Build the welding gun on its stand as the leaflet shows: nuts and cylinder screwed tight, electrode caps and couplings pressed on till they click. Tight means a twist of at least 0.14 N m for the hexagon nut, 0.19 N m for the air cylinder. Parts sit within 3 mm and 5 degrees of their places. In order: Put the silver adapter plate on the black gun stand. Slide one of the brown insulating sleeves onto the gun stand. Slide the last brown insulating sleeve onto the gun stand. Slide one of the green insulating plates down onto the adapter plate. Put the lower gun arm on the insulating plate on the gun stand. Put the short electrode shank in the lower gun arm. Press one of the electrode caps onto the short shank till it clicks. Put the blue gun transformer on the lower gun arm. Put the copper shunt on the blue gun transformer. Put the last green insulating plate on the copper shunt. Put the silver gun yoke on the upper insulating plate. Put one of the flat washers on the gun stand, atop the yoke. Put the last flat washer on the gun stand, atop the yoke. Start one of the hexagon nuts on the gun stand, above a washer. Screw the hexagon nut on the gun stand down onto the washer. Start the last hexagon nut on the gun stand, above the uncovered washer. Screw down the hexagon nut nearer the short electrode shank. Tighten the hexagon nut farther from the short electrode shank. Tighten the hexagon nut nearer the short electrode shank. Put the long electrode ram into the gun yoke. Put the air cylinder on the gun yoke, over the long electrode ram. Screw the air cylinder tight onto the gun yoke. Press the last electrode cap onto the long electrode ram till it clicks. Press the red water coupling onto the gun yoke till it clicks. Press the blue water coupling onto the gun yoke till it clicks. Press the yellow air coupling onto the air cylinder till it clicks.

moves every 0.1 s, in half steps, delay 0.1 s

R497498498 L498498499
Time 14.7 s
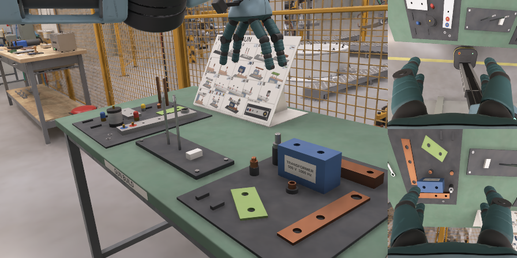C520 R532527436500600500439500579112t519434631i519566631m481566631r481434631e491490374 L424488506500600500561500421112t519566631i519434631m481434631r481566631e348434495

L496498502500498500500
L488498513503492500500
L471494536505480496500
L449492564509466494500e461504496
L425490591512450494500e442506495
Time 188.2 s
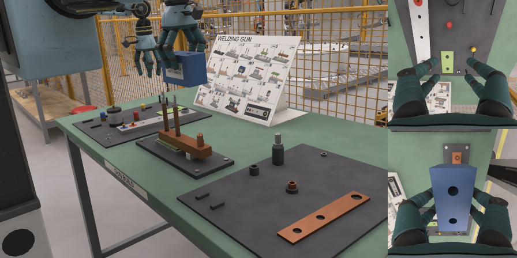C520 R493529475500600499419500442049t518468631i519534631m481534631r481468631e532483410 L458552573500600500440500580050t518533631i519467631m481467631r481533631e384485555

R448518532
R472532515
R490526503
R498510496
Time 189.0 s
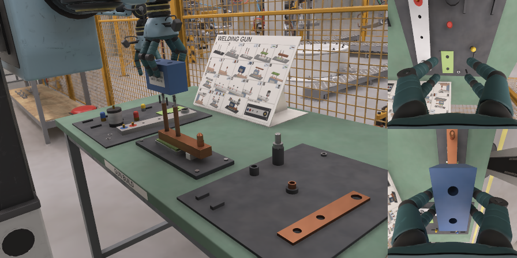C520 R482536482500600500419500442049t518468631i519534631m481534631r481468631e528485421 L459552573500600500440500580050t518533631i519467631m481467631r481533631e384485555

hold
hold
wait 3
R500484497500502500500
R501486498
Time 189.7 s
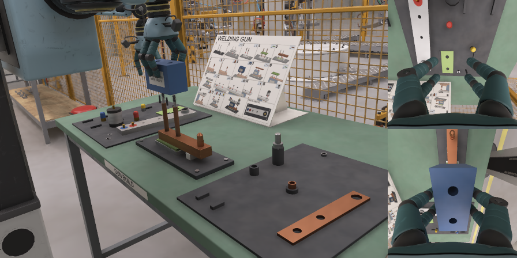C520 R482536483500600500419500442049t518468631i519534631m481534631r481468631e528485421 L458552573500600500440500580050t518533631i519467631m481467631r481533631e384485555

R501494498
R500504497
R498516496
R498522496500500500500
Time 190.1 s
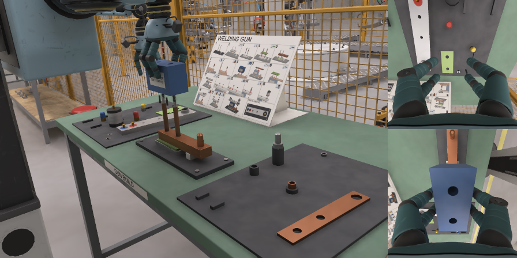C520 R482537483500600500418500442049t518468631i519534631m481534631r481468631e528486421 L458552573500600500440500580050t518533631i519467631m481467631r481533631e384485555

R498522496
R498518496
R499510494
R499502494
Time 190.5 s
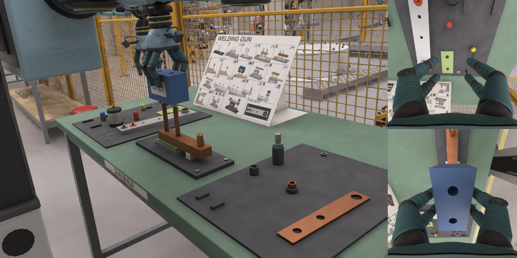C520 R482543483500600500418499442049t518468631i519534631m481534631r481468631e528489421 L458552573500600500440500580050t518533631i519467631m481467631r481533631e384485555

R498496496
R498494496
R499492494
R500490493
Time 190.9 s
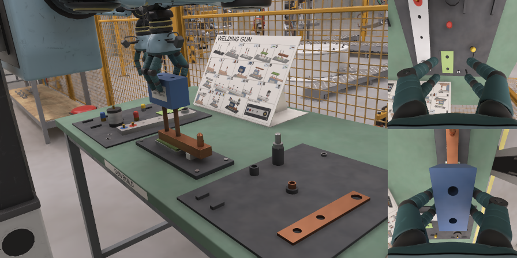C520 R482545483500600500418500442049t518468631i519534631m481534631r481468631e528490421 L458552573500600500440500580050t518533631i519467631m481467631r481533631e384485555

R501488496
R500488497
R498486499
R496486499
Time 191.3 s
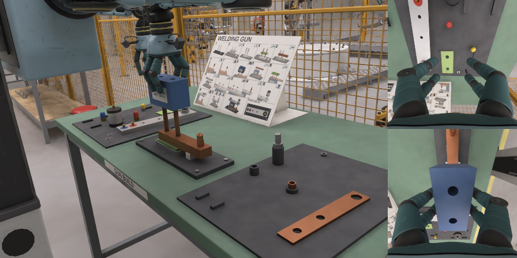C520 R483546483500600500418500442049t518468631i519534631m481534631r481468631e528490421 L458552573500600500440500580050t518533631i519467631m481467631r481533631e384485555

R494486498
R493486495
R496486492
hold
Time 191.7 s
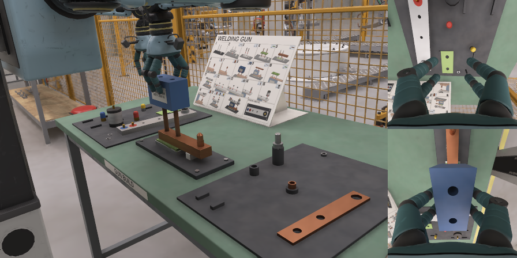C520 R482546483500600500418499442049t518468631i519534631m481534631r481468631e528490421 L458552573500600500440500580050t518533631i519467631m481467631r481533631e384485555

R500486493
R502486494
R502488497
R500492497
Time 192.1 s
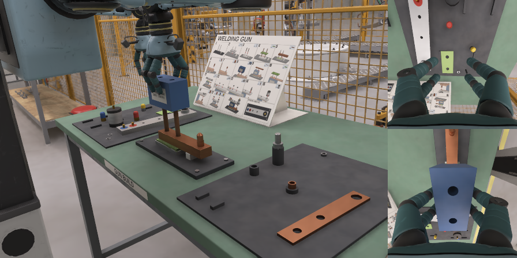C520 R482547483500600500418500442049t518468631i519534631m481534631r481468631e528490421 L458552573500600500440500580050t518533631i519467631m481467631r481533631e384485555

R498492499
hold
hold
R498484496
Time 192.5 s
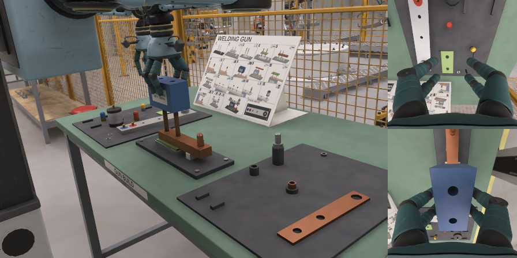C520 R483548483500600500418499442049t518468631i519534631m481534631r481468631e528491421 L458552573500600500440500580050t518533631i519467631m481467631r481533631e384485555

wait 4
R497484493
hold
hold
R499484494
hold
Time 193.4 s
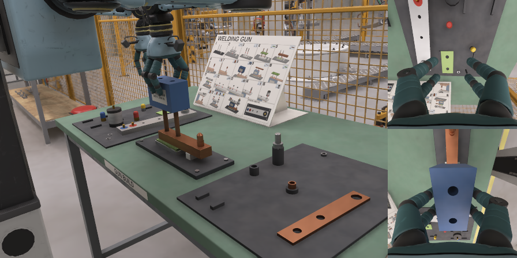C520 R482547482500600500418500442049t518468631i519534631m481534631r481468631e528491421 L458552573500600500440500580050t518533631i519467631m481467631r481533631e384485555

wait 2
R500500497
R498516499
R498536499
R497548498
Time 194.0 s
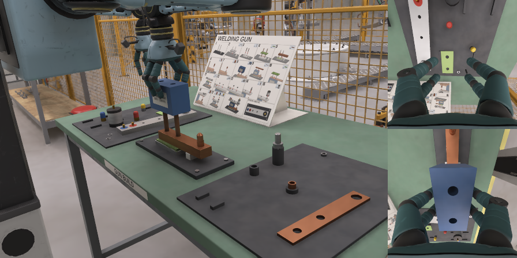C520 R483550483500600500418500442049t518468631i519534631m481534631r481468631e528492421 L458552573500600500440500580050t518533631i519467631m481467631r481533631e384485555

R498556496
R498556496
R497544493
R496528495
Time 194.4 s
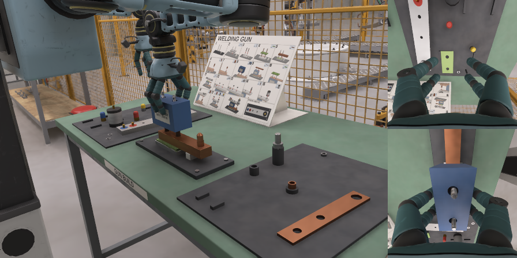C520 R483562483500600500418499442049t518468631i519534631m481533631r481468631e527497421 L458552573500600500440500580050t518533631i519467631m481467631r481533631e384485555

R498514496
R498502496
R498494496
hold
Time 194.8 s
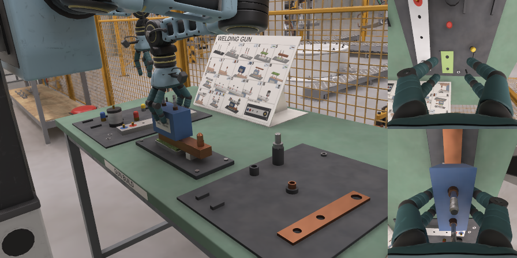C520 R482567483500600500418500442049t518468630i519534631m481534631r481468631e526500421 L458552573500600500440500580050t518533631i519467631m481467631r481533631e384485555

hold
R498500496t500514497i500477495m500477495r500522495
Rt500500501i500501500m500501500r500500501
Rt500498500i500502500m500502500r500498500
Rt500496500i500504500m500504500r500496500
Rt500490500i500510500m500510500r500490500
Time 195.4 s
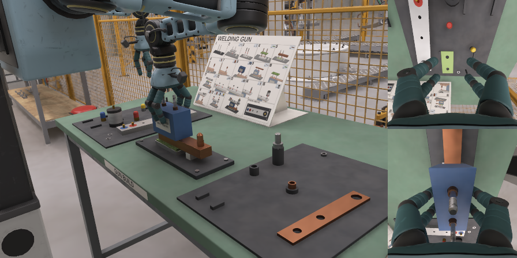C520 R482567483500600500418500442054t518466631i519536631m481536631r481465632e526500421 L458552573500600500440500580050t518533631i519467631m481467631r481533631e385485555

Rt500488500i500510500m500510500r500489499
R501500496t500492500i500506500m500507500r500492500
Rt500497500m500502500
R501492496t500501500r500499500
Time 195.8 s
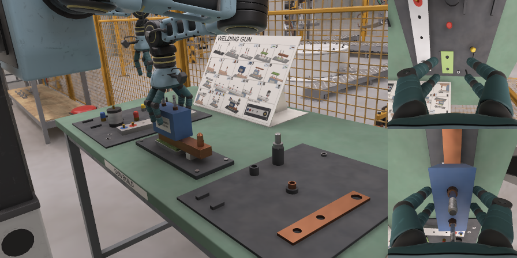C520 R482567483500600500418500442073t518455631i519544631m481544631r481456631e526500421 L458552573500600500440500580050t518533631i519467631m481467631r481533631e385485555

R500478497
R500456497r500501500
R500428497
R500426497
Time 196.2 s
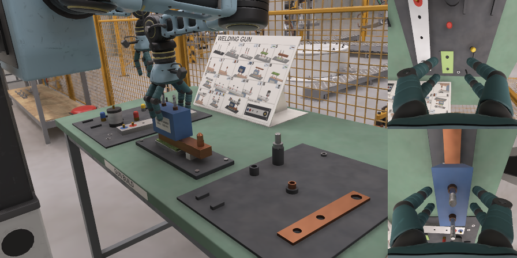C520 R482563483500600500418500442072t518456631i519544631m481544631r481455631e527498421 L458552573500600500440500580050t518533631i519467631m481467631r481533631e385485555

R500448497
hold
hold
hold
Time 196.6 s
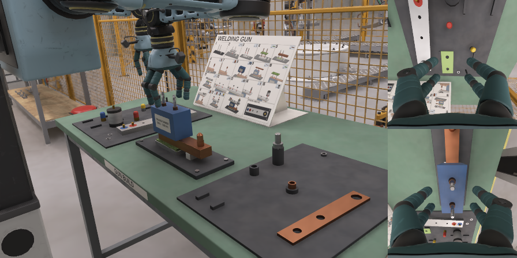C520 R482555483500600500418500442072t518456631i519544631m481544631r481456631e527494421 L458552573500600500440500580050t518533631i519467631m481467631r481533631e385485555

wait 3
R500500497
R501500498
hold
hold
R500500497
hold
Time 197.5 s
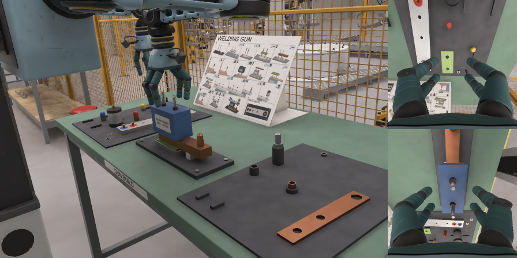C520 R483555483500600500418500442072t518456631i519544631m481544631r481456631e527494421 L458552573500600500440500580050t518533631i519467631m481467631r481533631e385485555

hold
Rt500499500i500501500m500501500r500499500
Rt500493501i500507501m500507501r500494501
Rt500486501i500514501m500514501r500486501
Rt500484501i500519500m500519500r500481500
Rt500485499i500516499m500516499r500483499
hold
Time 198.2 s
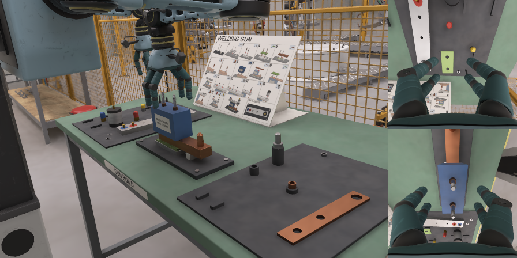C520 R483555483500600500418500442096t518443632i519556633m481556633r481444632e527494421 L458552573500600500440500580050t518533631i519467631m481467631r481533631e385485555

hold
hold
hold
R502472494500498500500
